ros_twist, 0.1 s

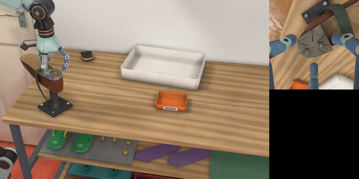R 494 21 205, 0 0 -100, 0 100 0, 70, tips 0 -43 147, 38 21 147, -38 22 147. Base. Camera 1062 -1093 912, -17 81 -56, 98 20 -1

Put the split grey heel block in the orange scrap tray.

twist: {linear: {x: -0.005, y: -0.004, z: -0.039}, angular: {x: 0.00, y: 0.00, z: 0.00}}
gripper: {position: 0.060}
thumb: {thumb_x: 0.000, thumb_y: 0.012, thumb_z: 0.000}
index: {index_x: -0.010, index_y: -0.007, index_z: 0.000}
middle: {middle_x: 0.020, middle_y: 0.003, middle_z: 0.000}
cmd_vel: {linear: {x: 0.000, y: 0.000}, angular: {z: 0.00}}
